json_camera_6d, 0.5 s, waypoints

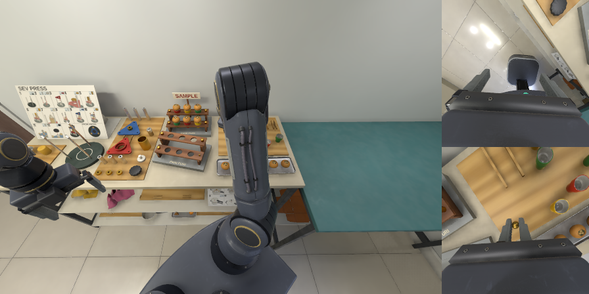R 59 -71 811, 15 37 92, 89 35 -29, 15. L -406 155 440, 0 64 77, 75 -50 42, 110. Base. Head -41 50. Camera 687, 0 -64 -77
{"right": {"position": [0.059, -0.071, 0.811], "rotation": [0.427, -0.862, 0.273, 0.891, 0.350, -0.288], "gripper": 0.015}, "left": {"position": [-0.406, 0.155, 0.440], "rotation": [-0.656, -0.578, 0.485, 0.754, -0.503, 0.422], "gripper": 0.110}, "base": [0.000, 0.000, 0.000], "head": [-0.716, 0.874]}

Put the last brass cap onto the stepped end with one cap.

{"right": {"position": [-0.090, -0.011, 0.729], "rotation": [0.367, -0.884, 0.290, 0.920, 0.299, -0.254], "gripper": 0.000}, "left": {"position": [-0.407, 0.155, 0.440], "rotation": [-0.656, -0.579, 0.484, 0.755, -0.504, 0.420], "gripper": 0.110}, "base": [0.000, 0.000, 0.000], "head": [-0.715, 0.874]}
